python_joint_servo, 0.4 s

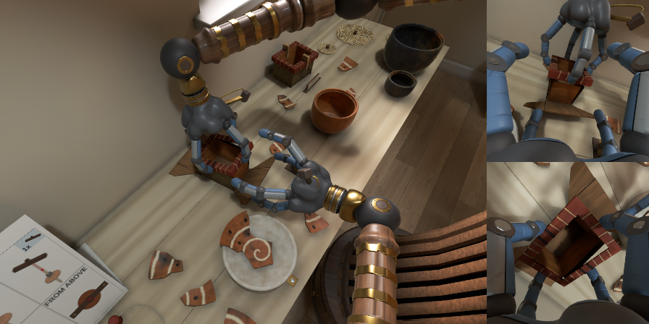R joints 20 71 -87 64 84 -92 -33, 742 -71 113, -26 7 -96, 22 98 1, 110, tips 0 -63 179, 78 3 178, -1 67 178, -79 3 178. L joints 45 56 -131 121 -40 -75 -110, 614 -20 150, 93 -30 -22, 5 -48 87, 168, tips 0 95 179, 95 0 179, 0 -92 179, -95 0 179. Torso joints 411. Base. Camera 546 334 720, 17 -53 -83, -96 -29 -2
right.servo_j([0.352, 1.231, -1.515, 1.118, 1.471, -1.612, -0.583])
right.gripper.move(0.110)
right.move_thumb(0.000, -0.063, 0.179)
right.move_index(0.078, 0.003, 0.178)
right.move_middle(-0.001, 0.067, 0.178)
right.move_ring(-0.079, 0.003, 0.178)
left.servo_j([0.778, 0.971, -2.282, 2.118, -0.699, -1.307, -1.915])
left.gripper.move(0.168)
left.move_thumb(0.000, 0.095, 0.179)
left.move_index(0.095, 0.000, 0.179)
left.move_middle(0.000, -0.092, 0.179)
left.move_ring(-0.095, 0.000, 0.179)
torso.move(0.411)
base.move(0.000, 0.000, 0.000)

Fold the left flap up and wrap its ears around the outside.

right.servo_j([0.339, 1.229, -1.517, 1.091, 1.482, -1.626, -0.598])
right.gripper.move(0.095)
right.move_thumb(0.000, -0.047, 0.176)
right.move_index(0.033, 0.012, 0.169)
right.move_middle(-0.001, 0.020, 0.163)
right.move_ring(-0.034, 0.012, 0.170)
left.servo_j([0.705, 1.007, -2.325, 2.071, -0.779, -1.326, -2.007])
left.gripper.move(0.170)
left.move_index(0.094, 0.000, 0.179)
left.move_middle(0.000, -0.095, 0.179)
